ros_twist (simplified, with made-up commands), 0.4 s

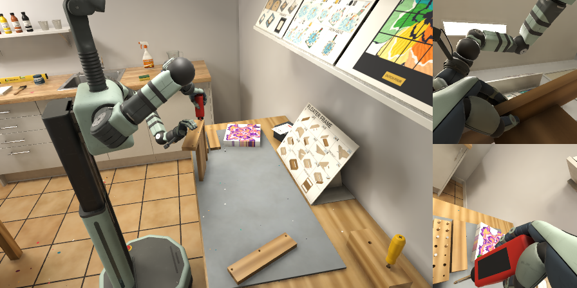R 455 110 297, 9 8 -99, 83 54 12, 26, tips -16 17 97, 20 50 103, 5 62 105, -13 62 102. L 385 -16 232, 44 -90 0, -1 0 -100, 12, tips 11 -26 104, 14 -50 104, 2 -51 105, -12 -52 102. Base. Camera 154 -1069 816, 26 81 -53, 94 -35 -7

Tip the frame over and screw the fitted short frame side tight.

right_twist: {linear: {x: 0.004, y: 0.007, z: 0.000}, angular: {x: 0.00, y: 0.00, z: 0.00}}
right_gripper: {position: 0.012}
right_thumb: {thumb_x: 0.000, thumb_y: 0.000, thumb_z: 0.000}
right_index: {index_x: -0.001, index_y: -0.003, index_z: -0.001}
right_middle: {middle_x: 0.000, middle_y: 0.000, middle_z: 0.000}
right_ring: {ring_x: 0.000, ring_y: 0.000, ring_z: 0.000}
left_twist: {linear: {x: 0.000, y: 0.000, z: 0.000}, angular: {x: 0.00, y: 0.00, z: 0.00}}
left_gripper: {position: 0.000}
left_thumb: {thumb_x: 0.000, thumb_y: 0.000, thumb_z: 0.000}
left_index: {index_x: 0.000, index_y: 0.000, index_z: 0.000}
left_middle: {middle_x: 0.000, middle_y: 0.000, middle_z: 0.000}
left_ring: {ring_x: 0.000, ring_y: 0.000, ring_z: 0.000}
cmd_vel: {linear: {x: 0.000, y: 0.000}, angular: {z: 0.000}}
